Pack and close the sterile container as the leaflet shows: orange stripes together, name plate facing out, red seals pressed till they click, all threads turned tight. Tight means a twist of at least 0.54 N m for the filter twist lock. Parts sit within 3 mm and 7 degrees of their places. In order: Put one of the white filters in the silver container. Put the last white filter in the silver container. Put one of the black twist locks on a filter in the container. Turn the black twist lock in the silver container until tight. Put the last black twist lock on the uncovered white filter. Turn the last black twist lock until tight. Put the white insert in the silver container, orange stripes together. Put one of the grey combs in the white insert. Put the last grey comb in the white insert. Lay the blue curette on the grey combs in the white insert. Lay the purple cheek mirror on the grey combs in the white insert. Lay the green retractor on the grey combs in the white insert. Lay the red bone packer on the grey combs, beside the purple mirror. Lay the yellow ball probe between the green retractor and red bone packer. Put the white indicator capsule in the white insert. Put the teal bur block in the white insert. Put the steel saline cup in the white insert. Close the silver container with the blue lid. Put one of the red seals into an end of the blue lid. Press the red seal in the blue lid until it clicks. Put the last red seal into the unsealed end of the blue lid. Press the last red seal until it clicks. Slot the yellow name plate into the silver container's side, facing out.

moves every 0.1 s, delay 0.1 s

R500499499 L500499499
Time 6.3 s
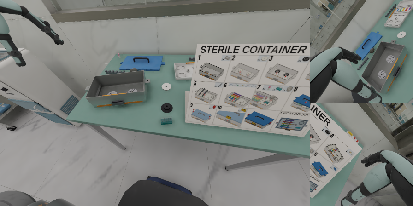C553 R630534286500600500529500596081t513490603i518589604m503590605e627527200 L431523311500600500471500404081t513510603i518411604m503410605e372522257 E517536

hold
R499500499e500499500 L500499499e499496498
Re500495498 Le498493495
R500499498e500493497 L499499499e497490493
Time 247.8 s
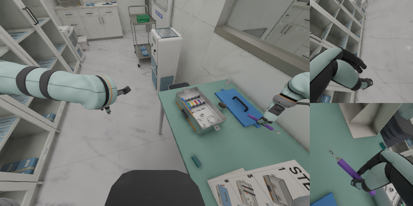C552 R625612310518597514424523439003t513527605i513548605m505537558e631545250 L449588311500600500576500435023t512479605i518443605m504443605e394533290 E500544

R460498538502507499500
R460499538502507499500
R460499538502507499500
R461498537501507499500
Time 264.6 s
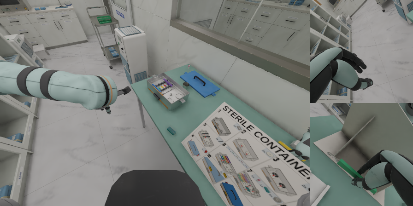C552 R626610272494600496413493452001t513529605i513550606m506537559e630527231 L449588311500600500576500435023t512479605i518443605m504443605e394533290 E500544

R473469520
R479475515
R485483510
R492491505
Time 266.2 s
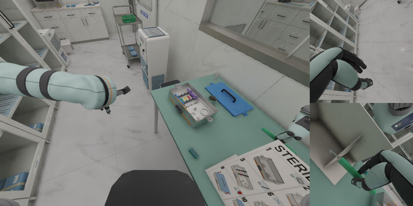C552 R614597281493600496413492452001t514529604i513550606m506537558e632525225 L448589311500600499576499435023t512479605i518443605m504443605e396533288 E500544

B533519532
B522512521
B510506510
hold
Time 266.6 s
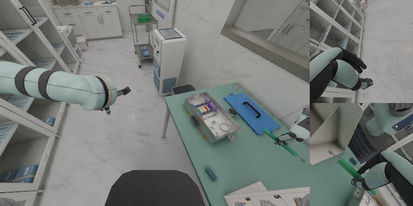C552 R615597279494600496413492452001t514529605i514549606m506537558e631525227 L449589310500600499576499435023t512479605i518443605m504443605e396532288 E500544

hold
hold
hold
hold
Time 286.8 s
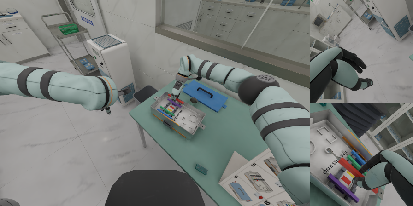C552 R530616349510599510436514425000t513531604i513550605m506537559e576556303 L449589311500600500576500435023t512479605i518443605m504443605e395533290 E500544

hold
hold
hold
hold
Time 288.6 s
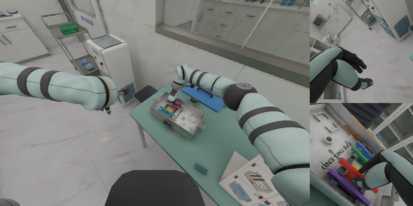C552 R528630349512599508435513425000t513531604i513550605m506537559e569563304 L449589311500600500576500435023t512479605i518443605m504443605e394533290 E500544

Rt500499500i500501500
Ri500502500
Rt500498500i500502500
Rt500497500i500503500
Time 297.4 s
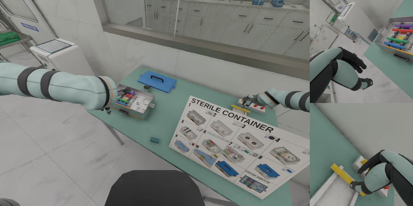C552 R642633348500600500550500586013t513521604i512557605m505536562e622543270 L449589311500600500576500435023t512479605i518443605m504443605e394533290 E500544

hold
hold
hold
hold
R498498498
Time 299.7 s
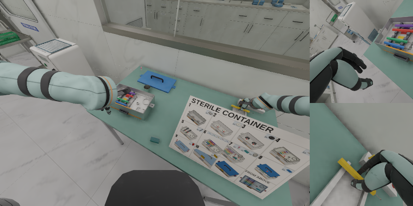C552 R642640348499600499550501586005t513526604i513552605m505536562e620548273 L449589311500600500576500435023t512479605i518443605m504443605e394533290 E500544

Rt499504500i500495500
Rt500502499i500497499m500500499
Rt500502499m500500498
Rt501505499i501495499m500500497
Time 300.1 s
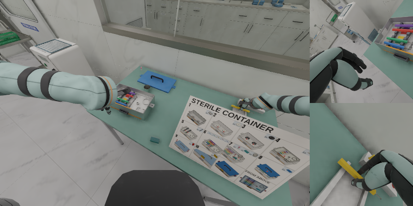C552 R642640348499600499550501586003t513528605i513549606m505536562e620548273 L449589311500600500576500435023t512479605i518443605m504443605e394533290 E500544

Rt501506499
Rm500500498
hold
R499496499
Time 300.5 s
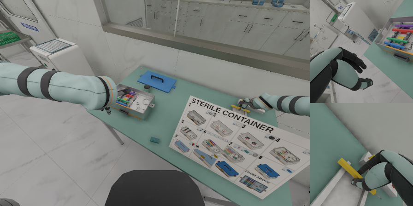C552 R642640348499600499550501586002t513529605i513549606m505537559e620548273 L449589311500600500576500435023t512479605i518443605m504443605e394533290 E500544

R499488499
R498479498
R498468498
R499459499
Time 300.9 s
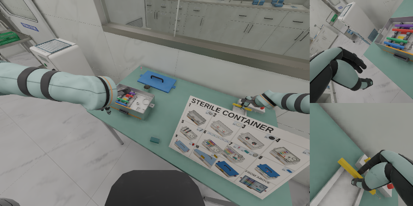C552 R642634348499600499551501586002t513528605i513549606m505537559e621545271 L449589311500600500576500435023t512479605i518443605m504443605e394533290 E500544

R499456499
R498459498
R498468498
R499477499
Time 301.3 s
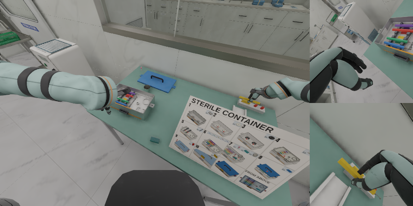C552 R642617348500600500551501586002t513529605i513549606m505537559e624535265 L449589311500600500576500435023t512479605i518443605m504443605e394533290 E500544

R499488500
R499495500
hold
hold
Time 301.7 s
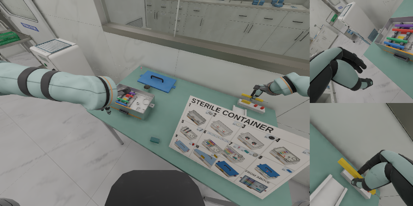C552 R642613348499600499550501586002t513529605i513549606m505537559e624533263 L449589311500600500576500435023t512479605i518443605m504443605e394533290 E500544

hold
R499498498 B500509505
B500523513
B500538520
B500548526
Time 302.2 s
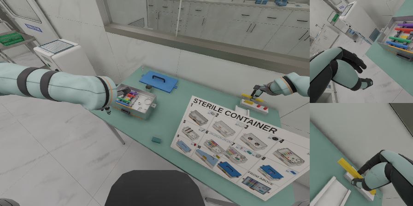C552 R640614348498600499551501586002t513529605i513549606m505537559e620533263 L447588311499600500576501435023t512479605i518443605m504443605e390533290 E500544

B499553529
B499552528
B500544523
B500531517
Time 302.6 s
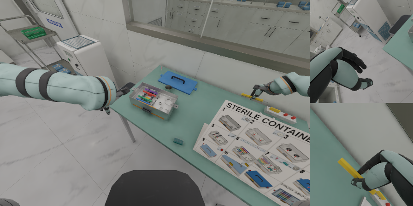C552 R642612348500600499550501586002t513529605i513549606m505537559e626532263 L449589311501600500576499435023t512479605i518443605m504443605e395533289 E500544

B500515509
B501509506
B503517510
B504532518
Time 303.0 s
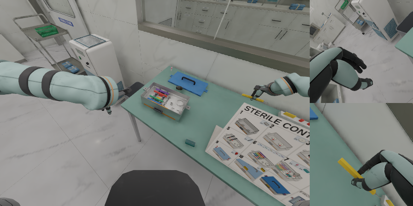C552 R643613348499600499551501586002t513529605i513549606m505537559e625533263 L449589311500600500576500435023t512479605i518443605m504443605e395533291 E500544

B505545525
B506553529
B507553530
B506547526
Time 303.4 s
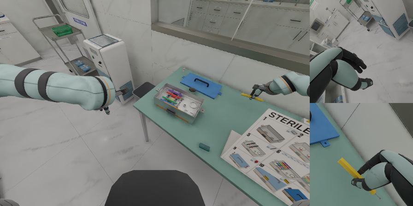C552 R641612349499600499550501586002t513529605i513549606m505537559e623532263 L447589311500600500576500435023t512479605i518443605m504443605e391534289 E500544

B505535520
B503519512
hold
hold
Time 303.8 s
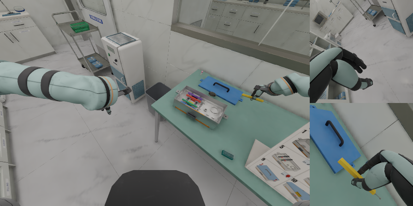C552 R644612348500600499551501586002t513529605i513549606m505537559e627533262 L450589311501600500576499435023t512479605i518443605m504443605e397532290 E500544

hold
hold
hold
hold
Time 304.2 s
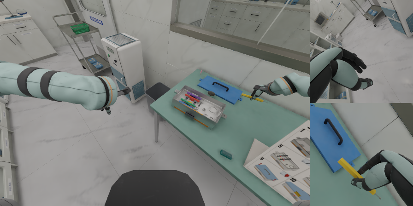C552 R642613348499600499550501586002t513529605i513549606m505537559e623533264 L448589311500600500576500435023t512479605i518443605m504443605e393533290 E500544

hold
hold
R489499500
R475500502500501500500
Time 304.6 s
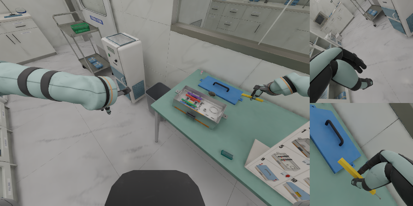C552 R642613348499600499551501586002t513529605i513549606m505537559e624533263 L449589311500600500576500435023t512479605i518443605m504443605e394533290 E500544

R461500504500502500500
R451500505500503500500
R446501505500503500500
R445502505500503500500
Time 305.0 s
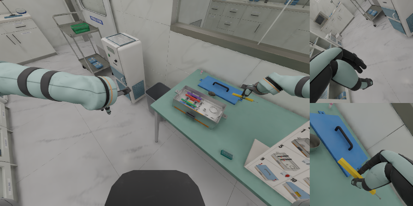C552 R626614350499600499553501585002t513529605i513549606m505537559e622532267 L449589311500600500576500435023t512479605i518443605m504443605e394533290 E500544

R445502506500503500500
R445502506500503500500
R445502505500503500500e476501530
R444502505500503500500e473501530
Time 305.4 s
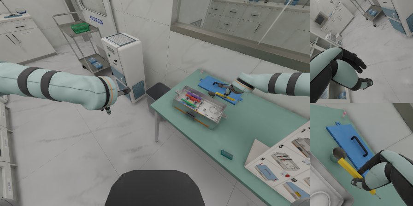C552 R602615354499600500557501582002t513529605i513549606m505537559e616532276 L449589311500600500576500435023t512479605i518443605m504443605e394533290 E500544

R444502506501503500500e470502530
R445502506500503500500
R448502505500503500500
R452501504500503500500
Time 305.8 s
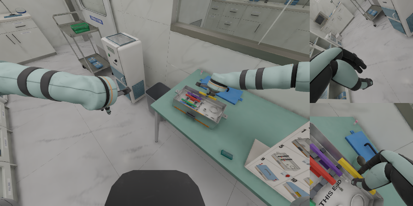C552 R578617357500600500561500579002t513529605i513549606m505537559e603532289 L449589311500600500576500435023t512479605i518443605m504443605e394533290 E500544

R463500503500502500500
R475500502
R488499500
R497499499
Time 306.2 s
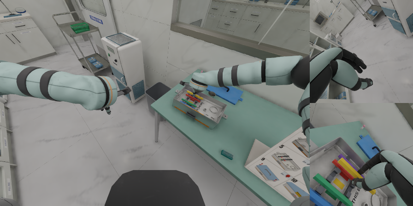C552 R561618359500600500564500577002t513529605i513549606m505537559e592533296 L449589311500600500576500435023t512479605i518443605m504443605e394533290 E500544

hold
R500498499501501500500
R500498499
R500499499500500500500
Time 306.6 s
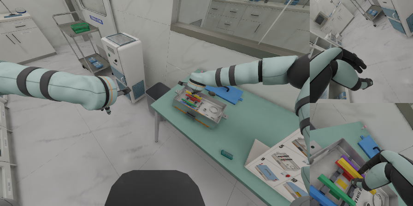C552 R560618359500600500564500577002t513529605i513549606m505537559e591533297 L449589311500600500576500435023t512479605i518443605m504443605e394533290 E500544

R500500499
R500508500500499501500
R500518500500498501500
R500521499
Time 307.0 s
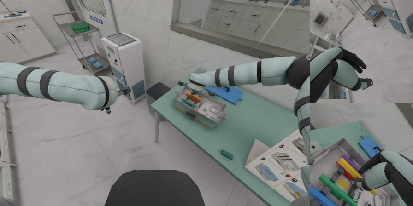C552 R560620359499600500564500577002t513529605i513549606m505537559e591535297 L449589311500600500576500435023t512479605i518443605m504443605e394533290 E500544

R500518499
R500514499
R501510499t501503499
Rt500501500i500499500
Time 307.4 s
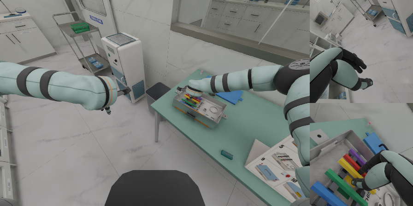C552 R560629359499600500563501578002t513529605i513549606m505537559e590541299 L449589311500600500576500435023t512479605i518443605m504443605e394533290 E500544

Rt500499500i500501500
Rt500499500i500501500
Rt500498500i500502500
Rt500498500i500503500
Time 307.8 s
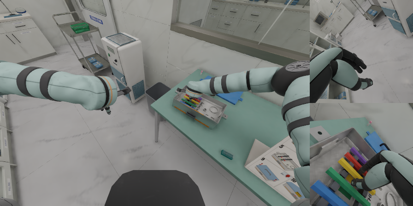C552 R560630359499600500563500578004t513527605i513550606m505537559e590542299 L449589311500600500576500435023t512479605i518443605m504443605e394533290 E500544

Rt500496500i499506500m500500501
Ri499504499m500500502
Rt500498500i500502499
Rt500498500m500500502
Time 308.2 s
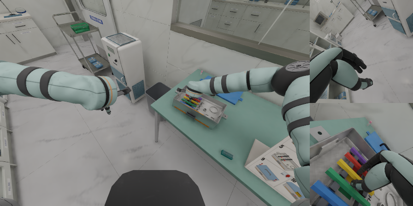C552 R560630359499600500563500578008t513525605i513553606m505537560e590542299 L449589311500600500576500435023t512479605i518443605m504443605e394533290 E500544

Ri500501500
R500497499t500497500i499501500m500500501
R500495499m500500501
R500492499
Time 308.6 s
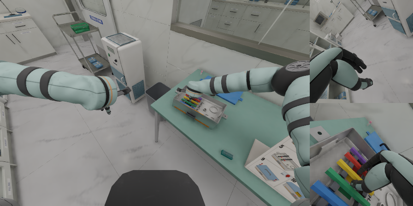C552 R560630359499600500563500578008t513524604i513554605m505537562e590541299 L449589311500600500576500435023t512479605i518443605m504443605e394533290 E500544

R500490499
R500488499t500502500
R500487499
R500491498
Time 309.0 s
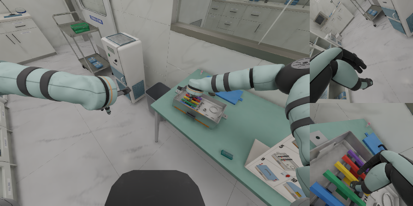C552 R560626359499600500563500578010t513522605i513554605m505537562e590539298 L449589311500600500576500435023t512479605i518443605m504443605e394533290 E500544

hold
R500498499
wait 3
R500498499
hold
hold
R501487499t500497500i500503500
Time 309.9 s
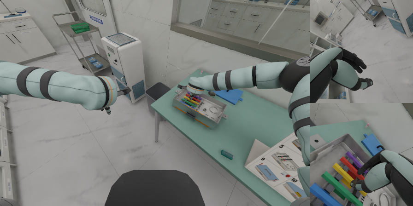C552 R560624359499600500563500578009t513524605i513554605m505537562e591538298 L449589311500600500576500435023t512479605i518443605m504443605e394533290 E500544

R501475500t500496500i500504500
R500472500
R500475499499500499500
R500484499
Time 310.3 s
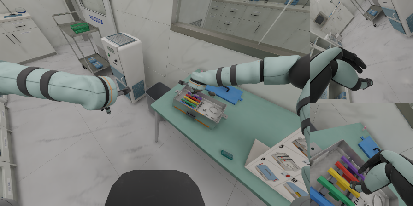C552 R560616359499600500563500578014t513521605i513558605m505537562e592532296 L449589311500600500576500435023t512479605i518443605m504443605e394533290 E500544

hold
hold
hold
B501500501
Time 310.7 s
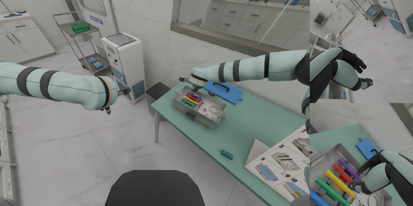C552 R560613359500600499563501578014t513520604i513558605m505537562e592530296 L449589311500600500576500435023t512479605i518443605m504443605e394533290 E500544

B506496511
B515490527
B525484544
B532481555
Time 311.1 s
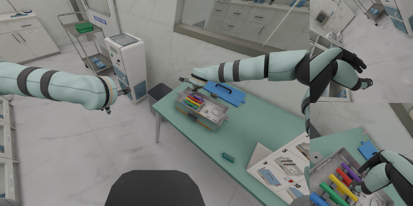C551 R561612360500600500563500578014t513520604i513558605m505537562e593530298 L449589312500600500576500435023t512479605i518443605m504443605e395533292 E500544

B535480559
B532481554
B525484543
B515490527
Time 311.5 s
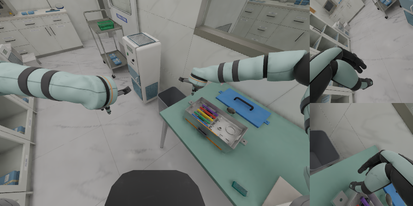C552 R560614359500600499563501578014t513520604i513558605m505537562e591530295 L448589311500600499576500435023t512479605i518443605m504443605e393533289 E500544

B506496512
B506493515
B513485531
B521477547
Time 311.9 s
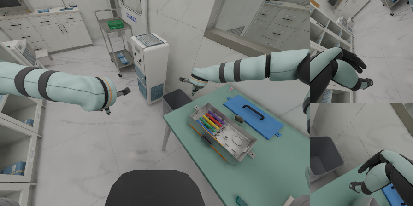C552 R561612359500600500563500578014t513520604i513558605m505537562e593530296 L449588310500600500576500435023t512479605i518443605m504443605e395532290 E500544

B526472556
B527471558
B524474553
B519480542
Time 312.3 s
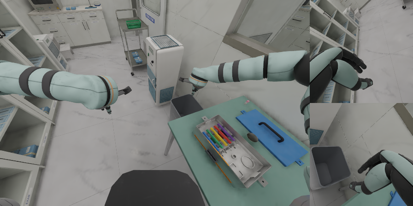C552 R560614360500600499563501578014t513520604i513558605m505537562e591530296 L449589311500600499576500435023t512479605i518443605m504443605e393533290 E500544

B511489524
hold
hold
hold
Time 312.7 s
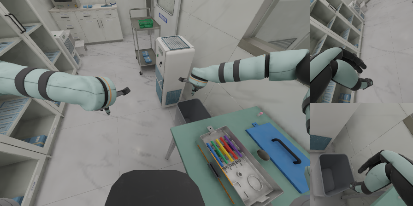C552 R560613359500600499563501578014t513520604i513558605m505537562e591530295 L448589310500600500576500435023t512479605i518443605m504443605e393532288 E500544

L501499500
hold
hold
hold
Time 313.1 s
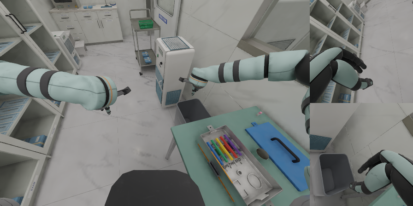C552 R560613360500600499563501578014t513520604i513558605m505537562e592530296 L449589311500600500576500435023t512479605i518443605m504443605e394533290 E500544

hold
R511499496500502500500
R526501494500504500500
R540503491500507500500
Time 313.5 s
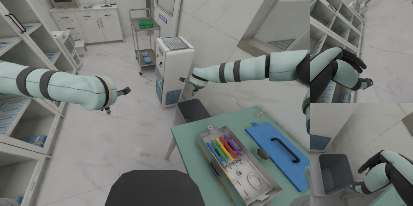C552 R562613359500600499564501577014t513520604i513558605m505537562e593530295 L449589311500600500576500435023t512479605i518443605m504443605e394533290 E500544

R549504489500509500500
R554504488500509500500
R556504487500509500500
R556504488500510500500
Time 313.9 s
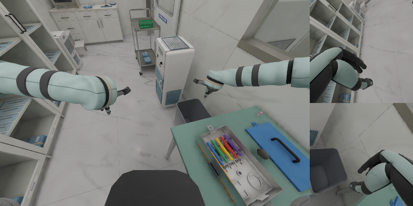C552 R583615355500600499573501569014t513520604i513558605m505537562e604530288 L449589311500600500576500435023t512479605i518443605m504443605e394533290 E500544

R555504488500510499500
R555504488501509499500
R555504488501509499500
R555504488500510500500
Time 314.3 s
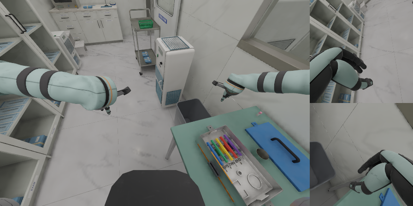C552 R608618350500600500582500557014t513520604i513558605m505537562e614532279 L449589311500600500576500435023t512479605i518443605m504443605e394533290 E500544

R555504487500510500500
R555504487500510499500
R555503488500510499500
R555504488500509499500
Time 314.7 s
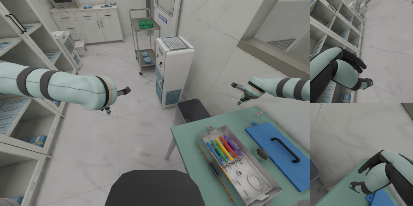C552 R632620344500600500590501544014t513520604i513558605m505537562e620535272 L449589311500600500576500435023t512479605i518443605m504443605e394533290 E500544

R554505488501509499500
R552507489501509500500
R547511490500508500500
R532514493500506499500
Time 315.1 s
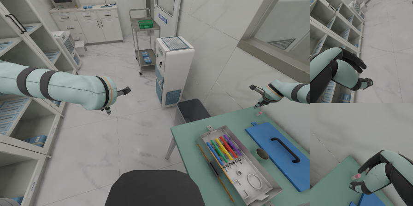C552 R657624339499600500595501531014t513520604i513558605m505537562e622540269 L449589311500600500576500435023t512479605i518443605m504443605e394533290 E500544

R517514496501504499500
R507508498
R500501499500500499500
hold
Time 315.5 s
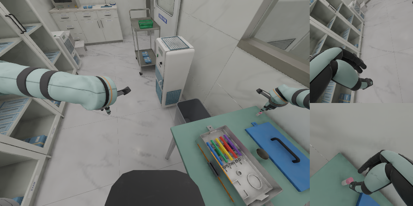C552 R667630337499600500597501525014t513520604i513558605m505537562e621546271 L448589311500600500576500435023t512479605i518443605m504443605e394533290 E500544

hold
R499498499
hold
R499501499
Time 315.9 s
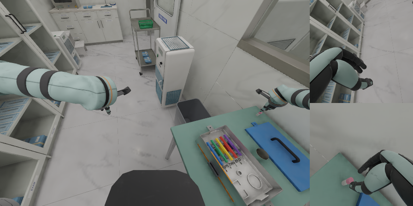C552 R667630337500600500597500525014t513520604i513558605m505537562e621546271 L449589311500600500576500435023t512479605i518443605m504443605e394533290 E500544

R499507499
R498510499500499500500
R498509499
R499507499
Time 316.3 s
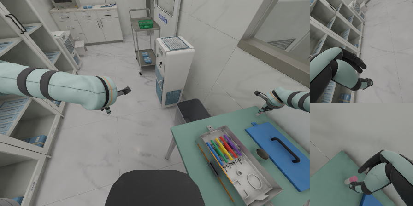C552 R667634337500600500597500526014t513520604i513558605m505537562e621549272 L449589311500600500576500435023t512479605i518443605m504443605e394533290 E500544

R499505499
R499503498
hold
R499498499
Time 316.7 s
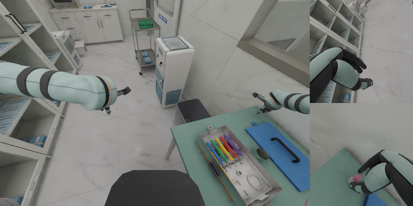C552 R667637337500600500597500526014t513520604i513558605m505537562e620551273 L449589311500600500576500435023t512479605i518443605m504443605e394533290 E500544

Rt500503500i500498500
Rt500506500i500496500
Ri500496500
Rt500505500i500496500
Rt500504500i500496500
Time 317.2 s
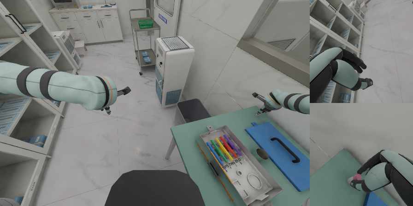C552 R667637337500600500597500526007t513526605i513555605m505537562e620551273 L449589311500600500576500435023t512479605i518443605m504443605e394533290 E500544

Rt500504500i501496500
Rt500504500i501495500
Rt500501499i500499499
Rt500503499i500497499m500500498
